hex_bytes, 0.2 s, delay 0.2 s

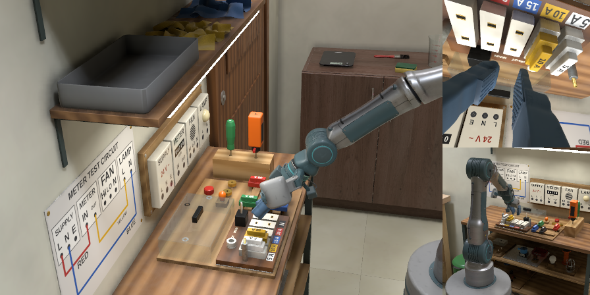R 69 868 1320, -61 79 7, -25 -10 -96, 24. Base. Camera 984, -2 45 89, 100 4 0

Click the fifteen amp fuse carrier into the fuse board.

8855C07FA835809807BD2800800800
